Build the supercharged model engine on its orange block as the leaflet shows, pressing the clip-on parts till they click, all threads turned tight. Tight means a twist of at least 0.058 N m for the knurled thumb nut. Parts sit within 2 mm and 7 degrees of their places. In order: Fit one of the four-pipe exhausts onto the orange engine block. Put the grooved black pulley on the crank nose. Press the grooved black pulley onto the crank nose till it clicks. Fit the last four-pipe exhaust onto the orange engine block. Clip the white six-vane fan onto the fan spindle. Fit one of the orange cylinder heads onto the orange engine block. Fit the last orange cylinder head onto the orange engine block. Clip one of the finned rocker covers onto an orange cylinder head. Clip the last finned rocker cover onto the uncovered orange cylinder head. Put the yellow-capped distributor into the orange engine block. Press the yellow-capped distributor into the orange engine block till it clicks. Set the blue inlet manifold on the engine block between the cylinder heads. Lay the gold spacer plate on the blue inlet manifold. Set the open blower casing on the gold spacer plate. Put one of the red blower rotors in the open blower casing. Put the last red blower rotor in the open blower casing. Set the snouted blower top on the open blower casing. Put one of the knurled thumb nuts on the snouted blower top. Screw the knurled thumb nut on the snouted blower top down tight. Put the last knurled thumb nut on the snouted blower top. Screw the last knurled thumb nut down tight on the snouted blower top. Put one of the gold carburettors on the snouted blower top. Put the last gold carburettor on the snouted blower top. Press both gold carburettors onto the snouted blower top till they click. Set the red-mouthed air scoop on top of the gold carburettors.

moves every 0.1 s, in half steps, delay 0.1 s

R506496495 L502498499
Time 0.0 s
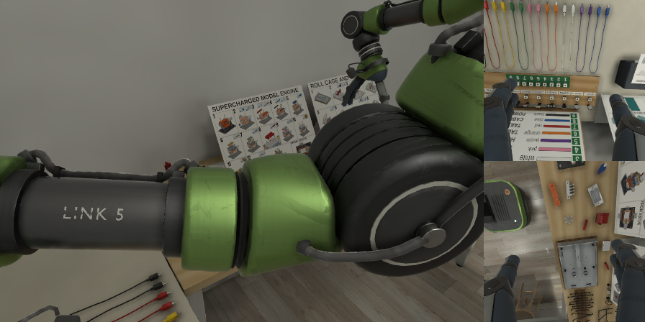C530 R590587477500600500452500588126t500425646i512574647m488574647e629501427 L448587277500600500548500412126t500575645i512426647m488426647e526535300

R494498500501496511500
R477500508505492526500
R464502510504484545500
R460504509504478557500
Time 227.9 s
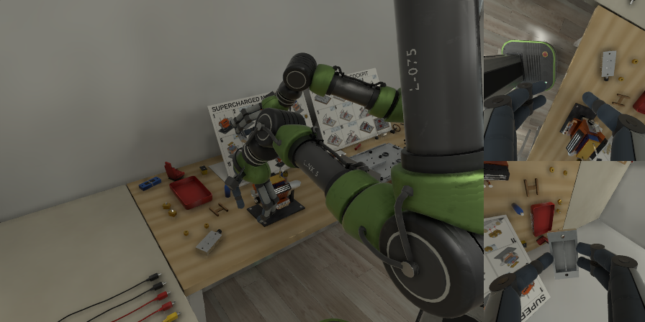C530 R498597463421561498456441433032t500476644i512525646m488525646e615569426 L502618399500600500424500565051t500535645i512467647m488466647e550562308

R531540444540422457500
R535540452540422457500
R539538459540422455500
R543536467540422455500
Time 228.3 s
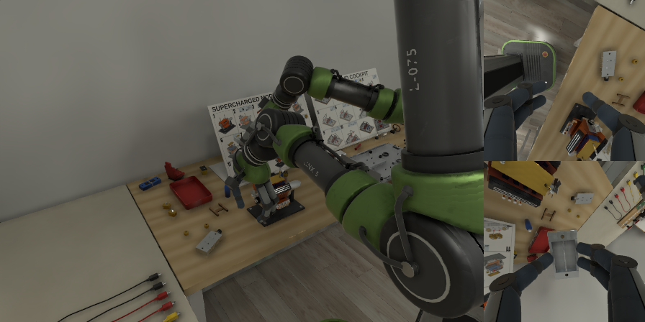C530 R502604453441579484479465409032t500476644i512525646m488525646e614569427 L502618399500600500424500565051t500535645i512467647m488466647e550562308

R545532474538424455500
R549530483539424453500
R549528489541424454500
R549526498541426454500
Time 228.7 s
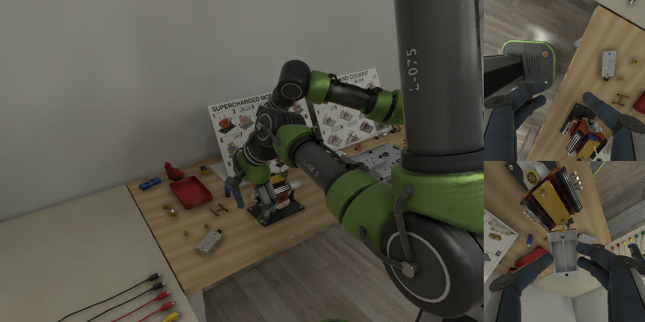C530 R509610449469593483513487402032t500476644i512525646m488525646e613569429 L502618399500600500424500565051t500535645i512467647m488466647e550562308

R541530502537434459500
R532538503528450469500
R520538502516468480500
R512528501509484490500
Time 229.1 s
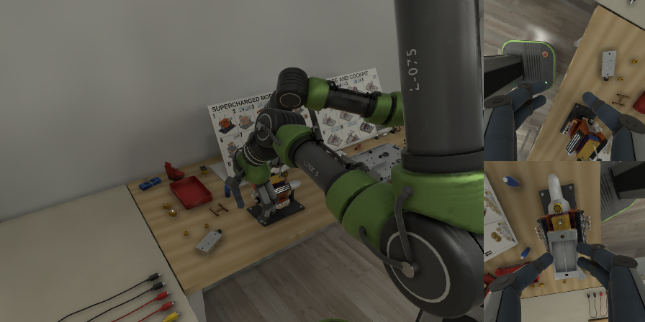C530 R516615449495600496546499411032t500476644i512525646m488525646e613569429 L502618399500600500424500565051t500535645i512467647m488466647e550562308

hold
hold
hold
hold
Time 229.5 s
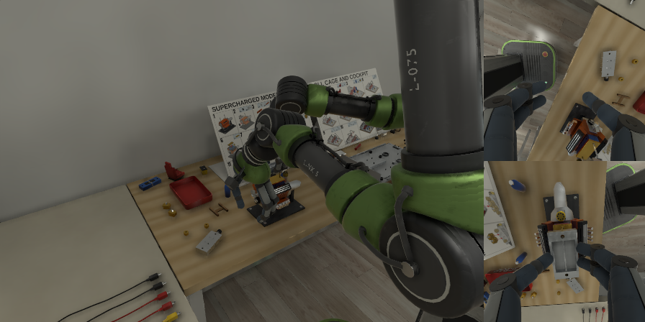C530 R518618449500600500552500414032t500476644i512525646m488525646e613569429 L502618399500600500424500565051t500535645i512467647m488466647e550562308

R500502500497500497500
R499504502495500494500
R499508502
R499508502
R502510501
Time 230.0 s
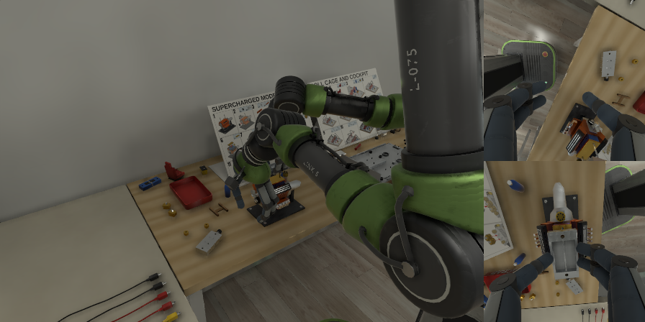C530 R518619449502600498552498415032t500476644i512525646m488525646e612569429 L502618399500600500424500565051t500535645i512467647m488466647e550562308

R502510501
R502510499
R502508499
R502506499
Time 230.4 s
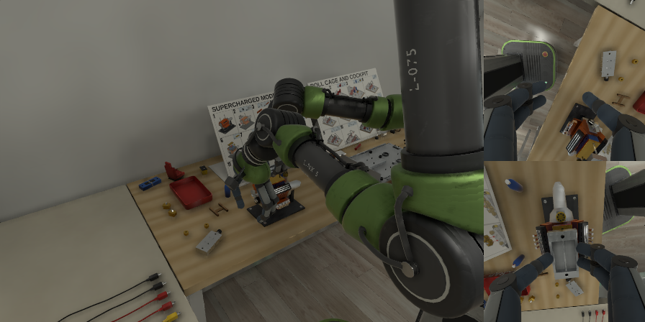C530 R518621449502600498552497414032t500476644i512525646m488525646e611569429 L502618399500600500424500565051t500535645i512467647m488466647e550562308

hold
hold
hold
hold
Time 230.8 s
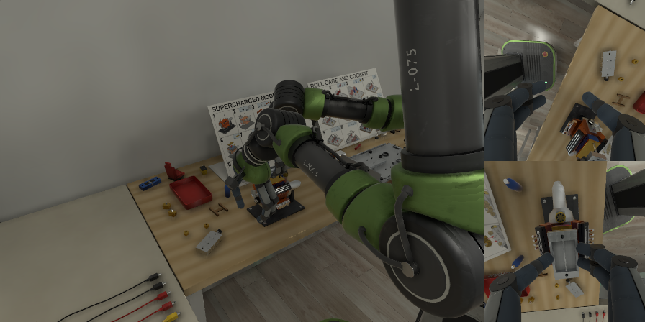C530 R518622449502600498552497414032t500476644i512525646m488525646e612569429 L502618399500600500424500565051t500535645i512467647m488466647e550562308

R502502501
R502504501t500526490i500475490m500475490
R502508501
R500510500
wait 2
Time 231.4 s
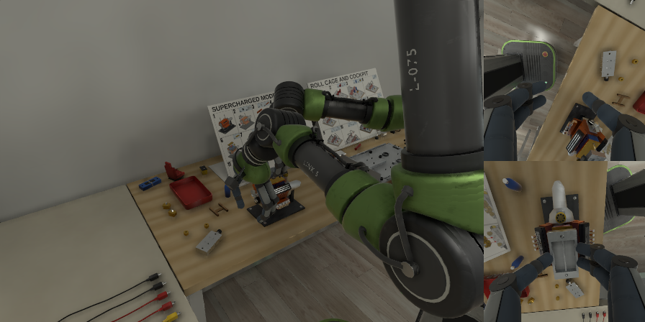C530 R518623449502600498552497414032t500475644i512524646m488524646e612569429 L502618399500600500424500565051t500535645i512467647m488466647e550562308

R502502499
hold
R502500499
hold
R500500500
R500510500
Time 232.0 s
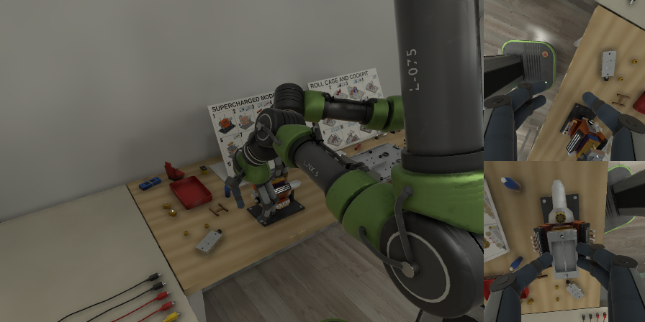C530 R518624449502600498552497414032t500475644i512524646m488524646e612569429 L502618399500600500424500565051t500535645i512467647m488466647e550562308

R502518501
R502524499
R502524499
hold
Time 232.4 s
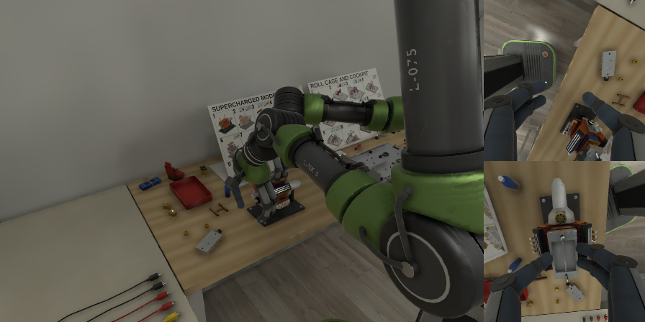C530 R518626449502600498552497414032t500475644i512524646m488524646e612569429 L502618399500600500424500565051t500535645i512467647m488466647e550562308

hold
hold
hold
R502500501t500521493i500481493m500481493
Rt500507498i500493498m500493498
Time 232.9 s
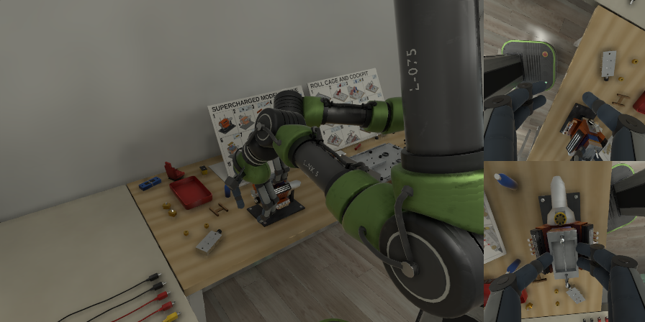C530 R518628449502600498552497414032t500475644i512524646m488524646e612569429 L502618399500600500424500565051t500535645i512467647m488466647e550562308

Rt500499500i500501500m500501500
Rt500498500i500502500m500502500
Rt500497500i500503500m500503500
Rt500497500i500504500m500504500
Rt500489500i500511500m500511500
Rt500490501
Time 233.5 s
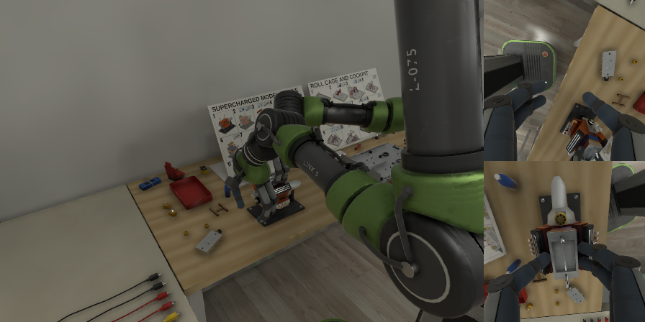C530 R518628449502600498552497414039t500471645i512528646m488528646e612569429 L502618399500600500424500565051t500535645i512467647m488466647e550562308

Rm500507501
Ri500503501
hold
hold
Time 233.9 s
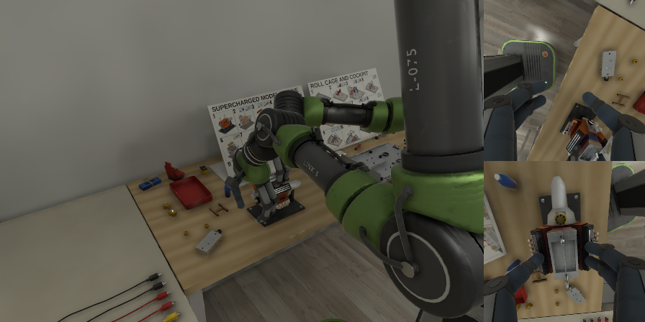C530 R518628449502600498552497414059t500462646i512538647m488538647e612569429 L502618399500600500424500565051t500535645i512467647m488466647e550562308

R501496498
R501482498
R502462501500502500500
R504434509498504499500
R507410525498508499500
